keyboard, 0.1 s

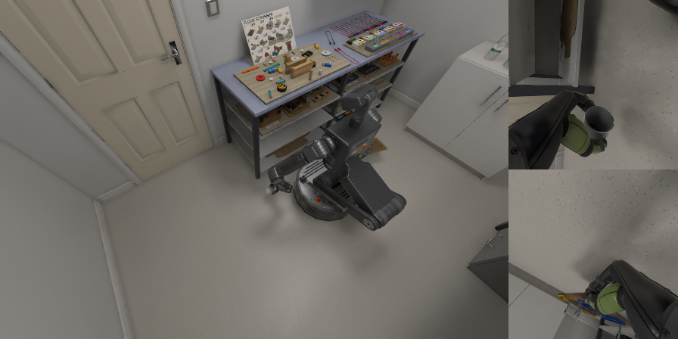R 951 1526 1170, 92 -7 39, 6 100 2, 0, tips 15 36 125, 21 50 125, 4 51 126, -13 50 123, -27 49 109. L 89 1573 848, -57 81 -13, 11 -8 -99, 54, tips 16 -13 125, 24 -82 126, 7 -80 126, -10 -42 56, -22 -42 51. Base. Camera 1696, -3 83 56, 100 4 0

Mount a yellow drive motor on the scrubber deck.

L> x15
